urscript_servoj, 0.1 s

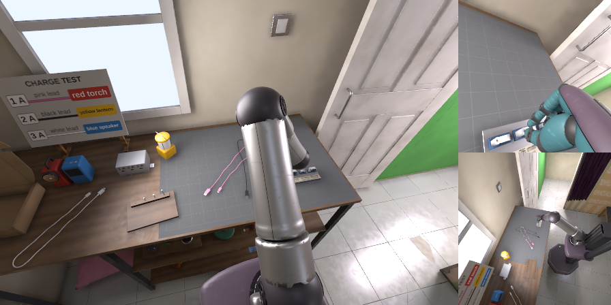R joints 4 52 -35 108 -38 -17 68, 509 -293 71, 5 -3 -100, 70 -71 6, 0, tips 15 37 125, 16 53 126, 7 44 71, -10 40 64, -21 40 57. Torso joints 704. Base. Camera 19 132 809, 65 -18 -74, -26 -97 0
servoj([0.0755, 0.9133, -0.6070, 1.8777, -0.6568, -0.2974, 1.1797])
rq_move(255)
set_thumb([0.015, 0.037, 0.125])
set_index([0.016, 0.053, 0.126])
set_middle([0.007, 0.044, 0.071])
set_ring([-0.010, 0.040, 0.064])
set_little([-0.021, 0.040, 0.057])
set_torso([0.704])
set_base([0.000, 0.000, 0.0000])

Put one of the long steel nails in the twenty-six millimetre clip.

set_thumb([0.015, 0.033, 0.125])
set_index([0.015, 0.058, 0.126])
